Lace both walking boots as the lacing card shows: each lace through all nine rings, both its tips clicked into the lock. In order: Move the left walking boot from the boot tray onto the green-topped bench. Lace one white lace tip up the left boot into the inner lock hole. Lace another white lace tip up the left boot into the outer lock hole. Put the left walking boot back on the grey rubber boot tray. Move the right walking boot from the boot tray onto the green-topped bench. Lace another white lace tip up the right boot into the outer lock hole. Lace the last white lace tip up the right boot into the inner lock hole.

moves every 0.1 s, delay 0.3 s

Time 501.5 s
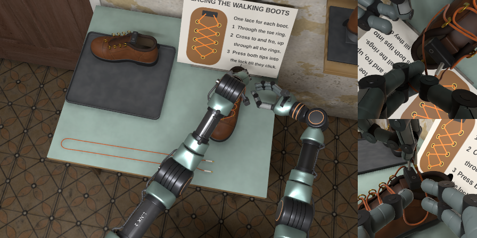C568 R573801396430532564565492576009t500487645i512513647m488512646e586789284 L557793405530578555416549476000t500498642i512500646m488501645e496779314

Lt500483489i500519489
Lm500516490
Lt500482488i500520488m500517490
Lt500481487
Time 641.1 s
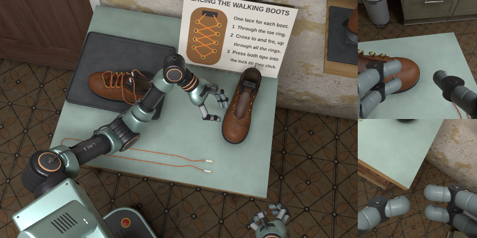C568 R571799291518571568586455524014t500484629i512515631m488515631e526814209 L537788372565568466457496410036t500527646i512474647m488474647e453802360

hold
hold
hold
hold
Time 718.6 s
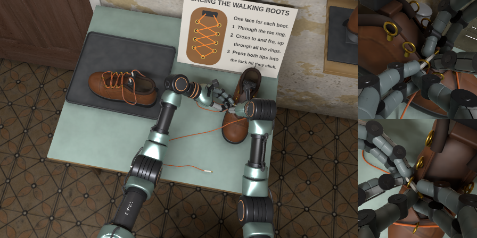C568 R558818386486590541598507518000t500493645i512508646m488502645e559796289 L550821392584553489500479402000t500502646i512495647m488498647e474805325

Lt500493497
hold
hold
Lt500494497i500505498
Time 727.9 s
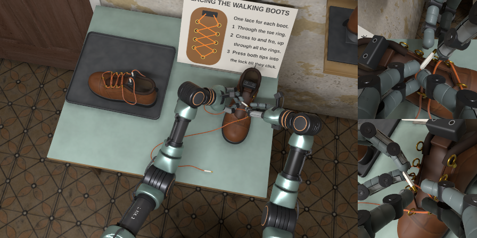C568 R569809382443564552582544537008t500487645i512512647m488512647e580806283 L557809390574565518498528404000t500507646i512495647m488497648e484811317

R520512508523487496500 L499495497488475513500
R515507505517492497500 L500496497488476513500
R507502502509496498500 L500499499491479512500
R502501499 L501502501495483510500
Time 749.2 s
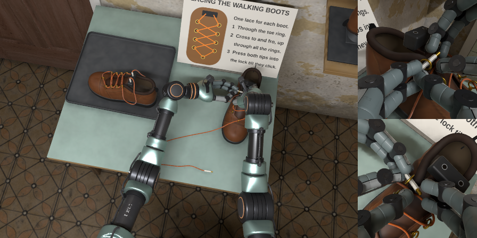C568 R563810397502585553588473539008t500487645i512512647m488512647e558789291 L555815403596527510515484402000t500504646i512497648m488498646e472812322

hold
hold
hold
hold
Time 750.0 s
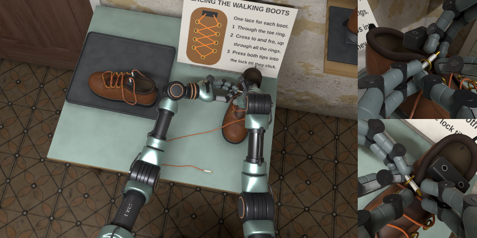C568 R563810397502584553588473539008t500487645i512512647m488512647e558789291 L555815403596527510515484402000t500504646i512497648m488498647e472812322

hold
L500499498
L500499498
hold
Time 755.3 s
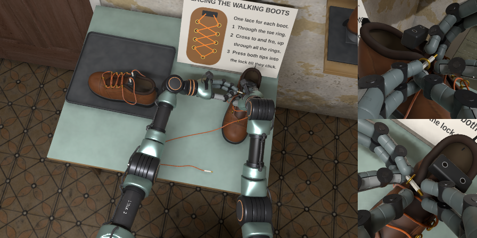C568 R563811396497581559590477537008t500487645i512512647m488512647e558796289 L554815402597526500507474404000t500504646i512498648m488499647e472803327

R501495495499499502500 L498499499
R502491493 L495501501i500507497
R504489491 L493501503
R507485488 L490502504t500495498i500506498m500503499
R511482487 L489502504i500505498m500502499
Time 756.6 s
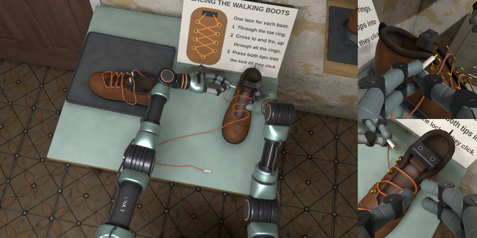C568 R571797386493582557590480539008t500487645i512512647m488512647e564796289 L548811407596528500508472404000t500505646i512498648m488498647e469795330

L510489475481496513500
L510490477482496513500t500494497i500506497m500504498
L508492482486497510500t500493497
L505493488490498507500t500495498i500505498m500503499
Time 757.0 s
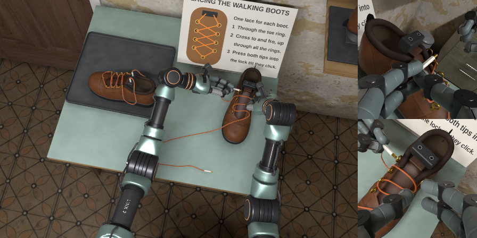C568 R571797386493582557590480539008t500487645i512512647m488512647e564796289 L550806399590544497519455413000t500505646i512498648m488498647e472801327

L502496493
hold
hold
hold
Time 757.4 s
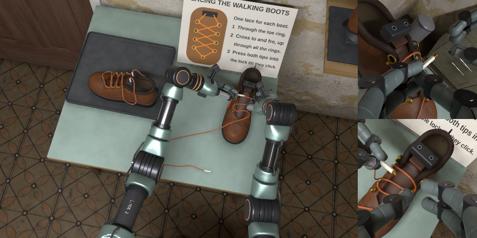C568 R571797386493582557590480539008t500487645i512512647m488512647e564796289 L552804393585553493527446421000t500505646i512498648m488498647e476799327

hold
hold
hold
hold
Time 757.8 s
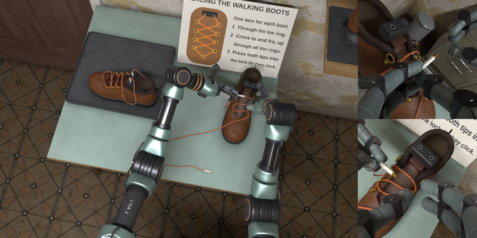C568 R571797386493582557590480539008t500487645i512512647m488512647e564796289 L552804393585553493527446421000t500505646i512498648m488498647e476799327

hold
hold
R497495497500497500500
R492492495499494500500
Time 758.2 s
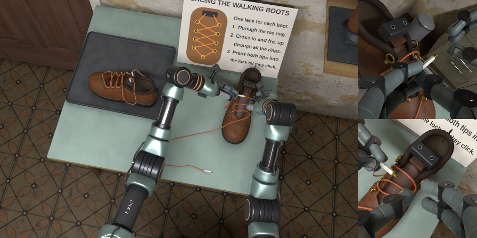C568 R571797386493582557590480539008t500487645i512512647m488512647e564796289 L552804393585553493527446421000t500505646i512498648m488498647e476799327

R487489493498491500500
R484489493498488500500
R486495498499490501500
R490504502499494501500
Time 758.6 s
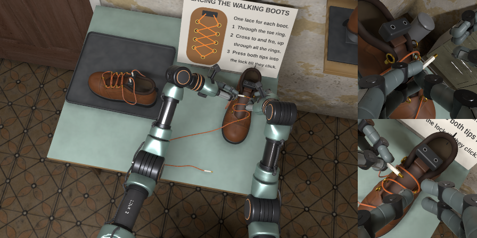C568 R569796385490582556587481544008t500487645i512512647m488512647e564795289 L552804393585553493527446421000t500505646i512498648m488498647e476799327

R494510505499497501500
R497510506
R499506504
R500502501
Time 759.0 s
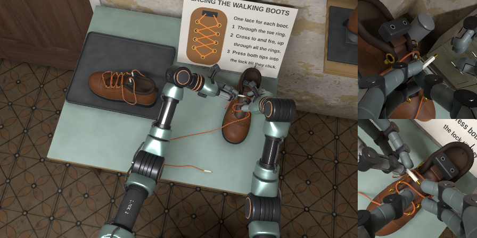C568 R563796386482583552581483555008t500487645i512512647m488512647e564792290 L552804393585553493527446421000t500505646i512498648m488498647e476799327

hold
hold
hold
hold
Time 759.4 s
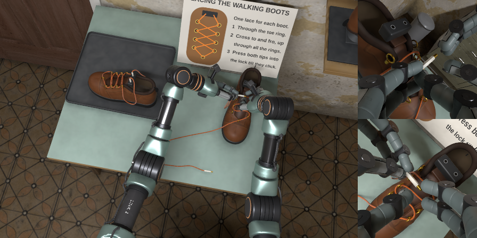C568 R563798387482583552581483556008t500487645i512512647m488512647e564791290 L552804393585553493527446421000t500505646i512498648m488498647e476799327

R499501500500501498500
R498503501500501496500
R497505502500501495500
R497507503500502496500
R498507503
R499504502
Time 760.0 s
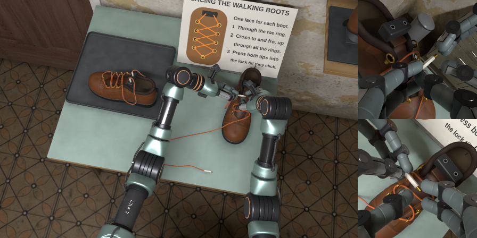C568 R563799388486584552581480555008t500487645i512512647m488512647e562791290 L552804393585553493527446421000t500505646i512498648m488498647e476799327

hold
R500500499
hold
hold
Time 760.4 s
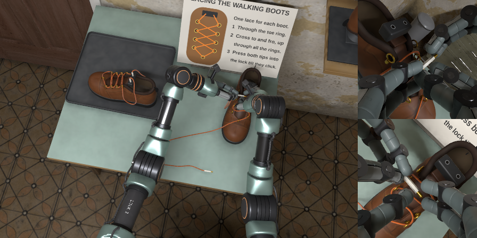C568 R562802390489585552582478554008t500487645i512512647m488512647e561791290 L552804393585553493527446421000t500505646i512498648m488498647e476799327

hold
Rt500505500i500495500m500495500
hold
Rt500505500i500495500m500495500
Ri500495500m500495500
Rt500503499i500498499m500498499
Rt500506497i500495497m500497498
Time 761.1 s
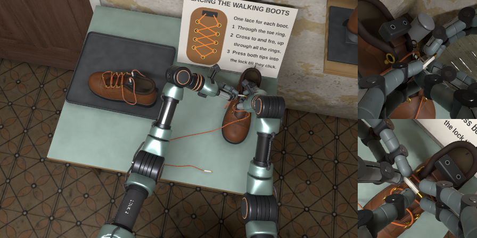C568 R562802390489585552582478554002t500490645i512509647m488509647e561791290 L552804393585553493527446421000t500505646i512498648m488498647e476799327

Rt500507496m500497497
Rt500508496i500493497m500496498
Rt500507497
Rt500506498
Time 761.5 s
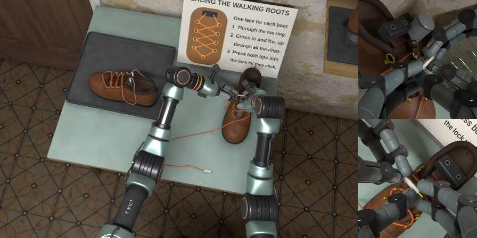C568 R562802390489585552582478554000t500492645i512508647m488504645e561791290 L552804393585553493527446421000t500505646i512498648m488498647e476799327

hold
hold
Lt500496498i500503498m500501499
Lt500502499i500498499m500496500
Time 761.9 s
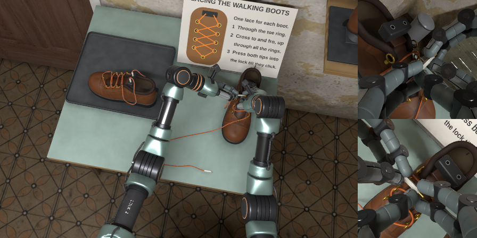C568 R562802390489585552582478554000t500493645i512508646m488503645e561791290 L552804393585553493527446421000t500505646i512498648m488498647e476799327

Lt500507500i500491499m500491500
Lt500509500i500489499m500489500
Lt500509500i500489499
Lt500504500i500494500
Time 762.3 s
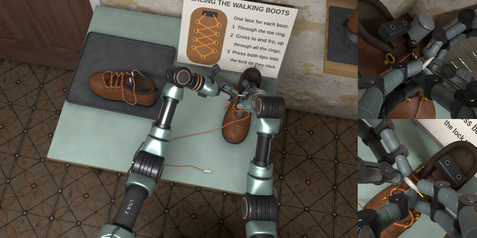C568 R562802390489585552582478554000t500493645i512508646m488503645e561791290 L552804393585553493527446421000t500507645i512496647m488495646e476799327

Li500498500m500498500
hold
L498498498t500508500i500492500m500491500
L496497498t500513500i500488500m500487500
L491495499i500489500
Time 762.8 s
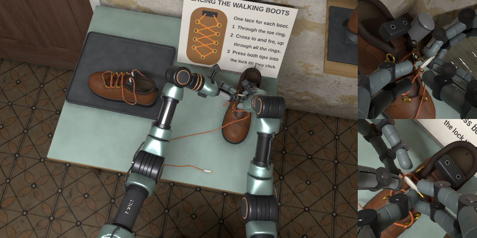C568 R562802390489585552582478554000t500493645i512508647m488503645e561791290 L552804393585553493527446421011t500514646i512486646m488487647e476799327

L484493501
L477492504
L471493506
L467495508
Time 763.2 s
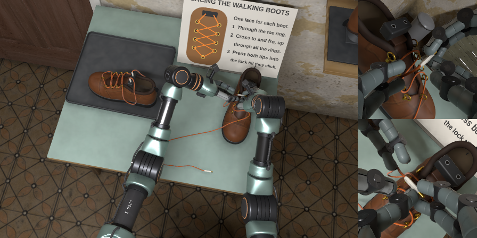C568 R562802390489585552582478554000t500493645i512508647m488503645e561791290 L550803394584553493527446421033t500526646i512476646m488476647e474799328

L466497509
L471498508
L479498505
L488498502
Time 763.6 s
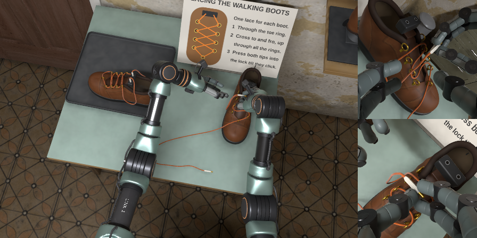C568 R562802390489585552582478554000t500493645i512508647m488503645e561791290 L538801398585553493527446421036t500527646i512474646m488474647e467798330

hold
hold
hold
hold
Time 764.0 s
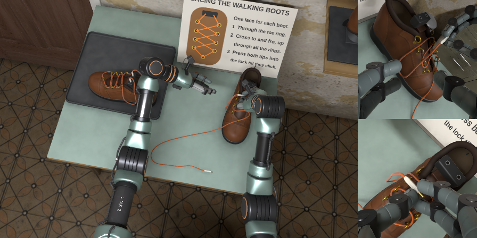C568 R562802390489585552582478554000t500493645i512508647m488503645e561791290 L530801401585553493527446421036t500527646i512474646m488474647e463796331

hold
L501499498
hold
hold
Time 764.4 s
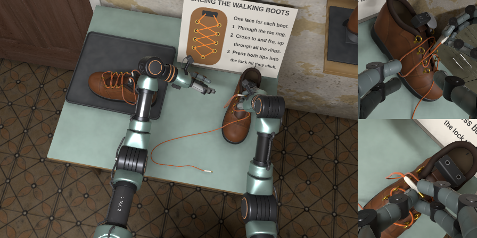C568 R562802390489585552582478554000t500493645i512508647m488503645e561791290 L530801401585553493527446421036t500527646i512474646m488474647e463796331

hold
R502494497498503505500
R503490496497507512500
R506489495494514521500
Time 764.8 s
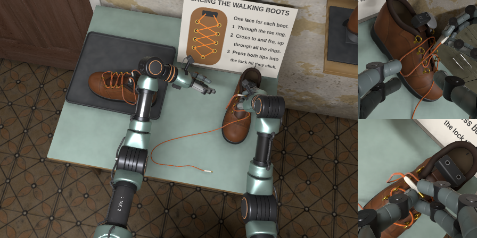C568 R562802390489585552582478554000t500493645i512508647m488503645e561791290 L530801401585553493527446421036t500527646i512474646m488474647e463796331

R507493493492519528500
R507500493490520531500
R506509493490518529500
R504512494491514523500
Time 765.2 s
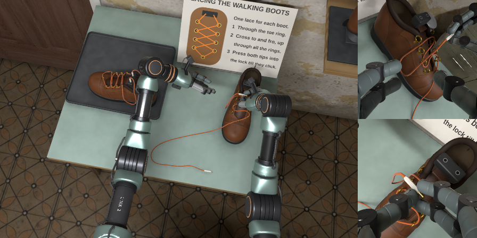C568 R563799389478584550591500542000t500493645i512508647m488503645e567789290 L530801401585553493527446421036t500527646i512474646m488474647e463796331

R502511496494509515500
R501506497497504507500
R500501498
hold
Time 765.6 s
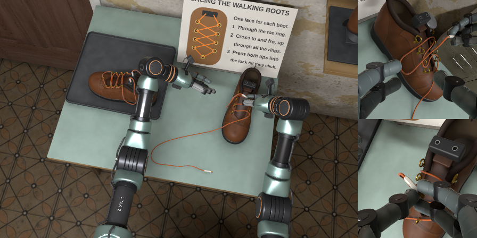C568 R565801387460578548592535519000t500493645i512508647m488503645e572792289 L530801401585553493527446421036t500527646i512474646m488474647e463796331

hold
hold
L503498497503502502500
L507497496508504505500
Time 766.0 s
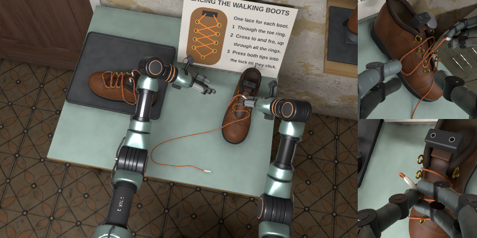C568 R565803386457577548590541515000t500493645i512508647m488503645e574793288 L530801401585553493527446421036t500527646i512474646m488474647e463796331

L513496495515507508500
L518495494520509510500
L521494493523511511500
L521494492524511512500
L521494492525511513500
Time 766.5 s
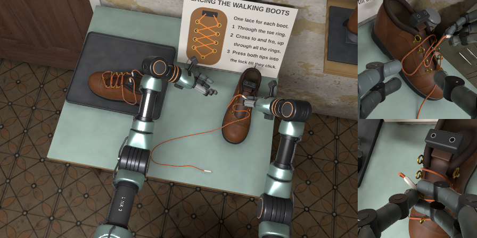C568 R565803386457577548590541515000t500493645i512508647m488503645e574793288 L534800399580560495524460411036t500527646i512474646m488474647e468795331

L520495492525511513500
L521495492525512512500
Rt500505498i500492497 L521497492524511512500
L519499494519509510500
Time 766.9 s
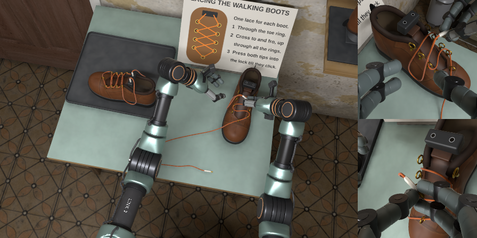C568 R565803386457577548590541515000t500493645i512508647m488503645e573793288 L542799397570571507513497401036t500527646i512474646m488474647e477796327

L517502495513506507500
L515505496507503503500
L513508497
L511508498
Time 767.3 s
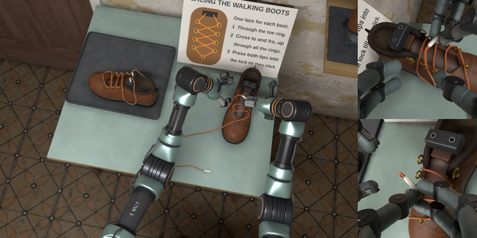C568 R565803386457577548590541515000t500493645i512508647m488503645e573793288 L549798394562576520498527404036t500527646i512474646m488474647e484798323

L510507498500500500500
L506504498
L503501498
hold
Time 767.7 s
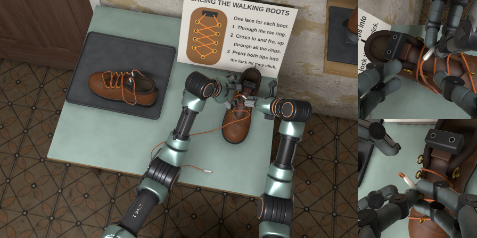C568 R565803386457577548590541515000t500493645i512508647m488503645e573793288 L555802393561576523494532406036t500527646i512474646m488474647e489800320

L500499499
hold
hold
hold
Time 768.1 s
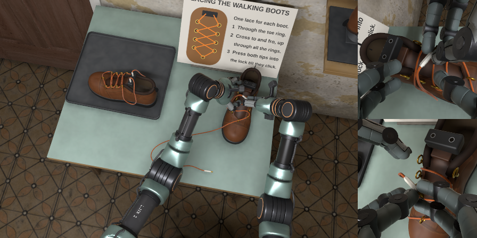C568 R565803386457577548590541515000t500493645i512507647m488503645e574793288 L557803393560576523494532406036t500527646i512474646m488474647e489800320

hold
L499498499
L498498499
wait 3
L500499499501501501500t500491500i500508500m500508500
L500499500502502501500t500498500i500501500m500501500
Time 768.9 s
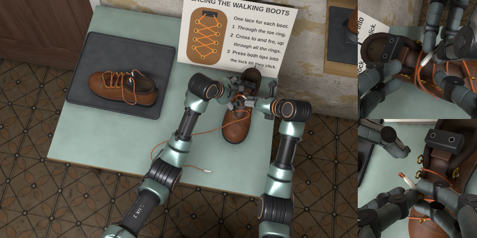C568 R565803386457577548590541515000t500493645i512507647m488503645e574793288 L556803393560576523494532406036t500527646i512474646m488474647e489800320

L501498500503503501500t500494498i500504499m500504499
L501498500503504502500t500494500i500505500m500505500
L501498499503503502500t500495500i500504500m500505500
Lt500497501i500504501
Lt500495500i500504500m500505500
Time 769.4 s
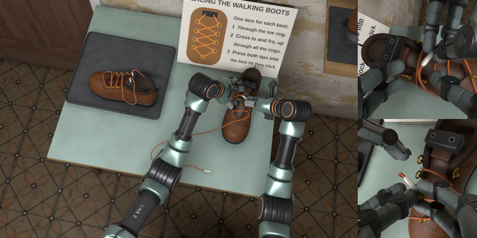C568 R565803386457577548590541515000t500493645i512507647m488503645e574793288 L557802394560576523491535407027t500522645i512478646m488478646e489799320

Lt500495500i500505500
Lt500495500i500505500m500505500
Lt500495500i500505500m500505500
Lt500495500i500505500m500505500
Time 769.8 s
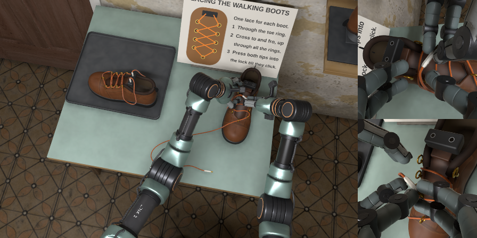C568 R565803386457577548590541515000t500493645i512507647m488503645e574793288 L557802394560577524489537408015t500515646i512483647m488484647e490799320

Lt500495500i500505500m500505500
Lt500495500i500505500m500505500
Rt500504498i500494497 Lt500495500i500505500m500505500
Rt500501499i500498499m500499500 Lt500495500i500505500m500505500
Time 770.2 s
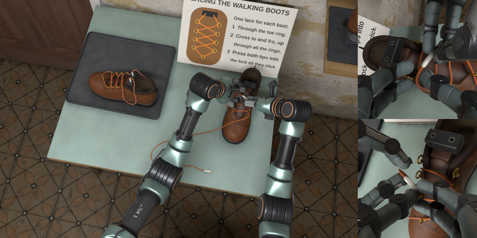C568 R565803386457577548590541515000t500493645i512507647m488503645e574793288 L557802394560577523489537408005t500510646i512488647m488488647e490799320

Rt500499500i500501500m500501500 Lt500494500i500506500m500506500
Rt500498500i500502500m500503500 Lt500498499i500507499m500507499
Rt500497500i500503500m500504500 Lt500495498i500504498m500504498
Rt500496500i500504500m500505500 Lt500490496i500507497m500507497
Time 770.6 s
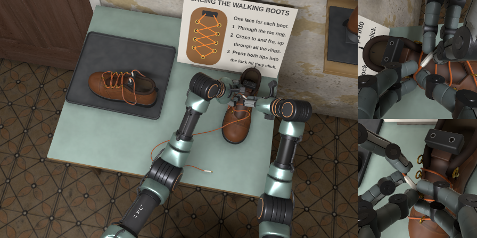C568 R565803386457577548590541515000t500492645i512508647m488503645e574793288 L557802394560577523489537408000t500506647i512493648m488493648e490799320

Ri500503500 Lt500487494i500509496m500509496
Rt500497500m500504501
Rm500504501 Lt500489495
R501498497m500503501 Lm500507497
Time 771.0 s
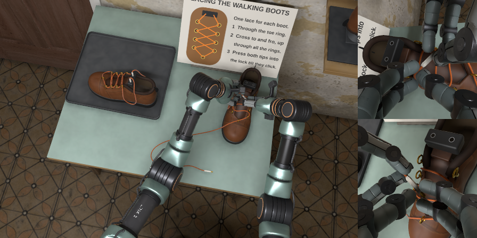C568 R565803386457577548590541515004t500489645i512512647m488507645e574793288 L557802394560577523489537408000t500505647i512494648m488495648e490799320

R504498495m500502501 L499499500499500499500
R507497492m500502501 L496500502497497496500
R508497491 L491501505494493492500
R506497495501499497500 L486502508489489487500
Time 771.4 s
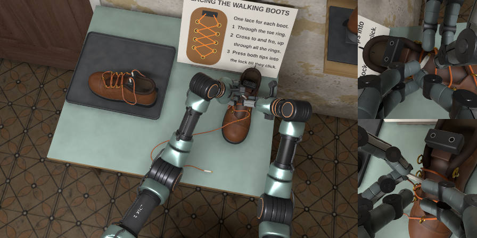C568 R565803386457577548590541515008t500487645i512513647m488511646e574794288 L557802394560577523489537408000t500504646i512495647m488496647e489799320

R503498500502497493500i500499499 L482502512486486483500
R497501507505493486500i500499500 L480504513484485481500
R493503512507489478500 L480505514484484480500
R491503515508486473500 L481504513484485481500
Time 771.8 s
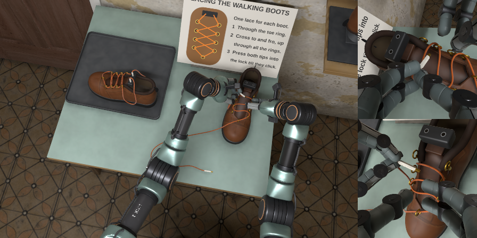C568 R568802384459577548591538517009t500487645i512513647m488512646e574795288 L553803397567571521504525403000t500504646i512495647m488496647e483802323

R492502514507485472500 L482505512485486482500
R495501510506487477500 L488511510488494486500
R497500506504491484500 L494517509493502490500
R499500502502496492500 L502521507498509495500
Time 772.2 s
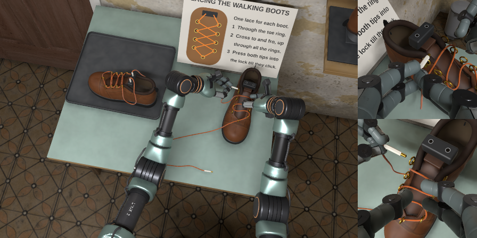C568 R566804390476584549594507534009t500487645i512512647m488512646e567789290 L546805403579557522528497404000t500504646i512495647m488496647e473808324

L507524504502513498500
L509520502503512500500
L508516502503508501500
L506509501
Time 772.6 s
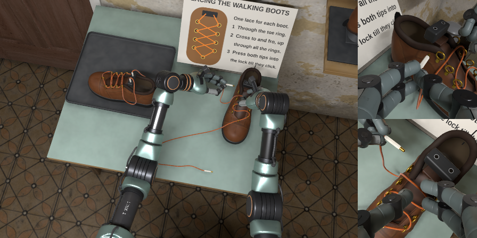C568 R566805392488586550589487544009t500487645i512512647m488512646e564787291 L544811407585550515526484405000t500504646i512495647m488496647e470806326

L504504499
L502500498500500500500
Lt500492496i500507497m500506497
Lt500494497i500505498m500504498
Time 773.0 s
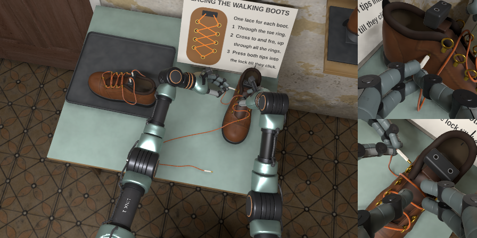C568 R566805392488586550589487544009t500487645i512512647m488512646e564788291 L547819408587549506513488402000t500504646i512495647m488496647e472796329

hold
hold
hold
hold
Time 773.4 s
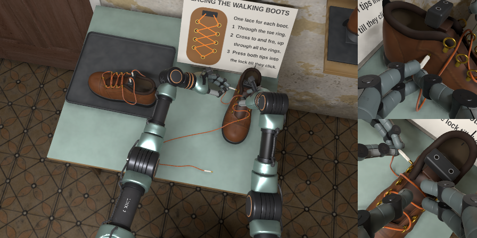C568 R565805392488586550589487544009t500487645i512512647m488512646e564788291 L548819409587549506513487402000t500504646i512495647m488496647e472796329

hold
hold
hold
Lt500493497i500506497m500505498
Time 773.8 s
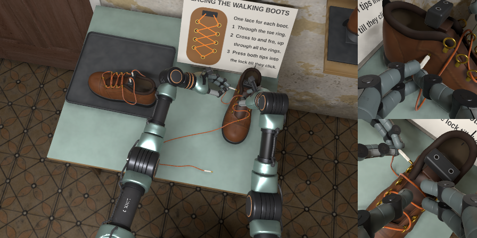C568 R565805392488586550589487544009t500487645i512512647m488512646e564788291 L548819409587549506513487402000t500504646i512495647m488496647e472796329

Lt500492497
R503497496 L499497497
R506494493 L496495497
R511490488 L492491498t500494497i500506498m500504498
R516487484 L489485498i500505498
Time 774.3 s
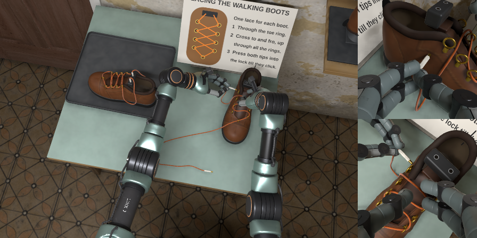C568 R566804392488586550589487544009t500487645i512512647m488512646e564788291 L548819408587549505513487402000t500503646i512495647m488496647e472796329

R522490483500500501500 L489477496
R526496483500499502500 L491471493
R530505484500499503500 L498469490499499500500
R532511485500500505500 L505470488498498500500
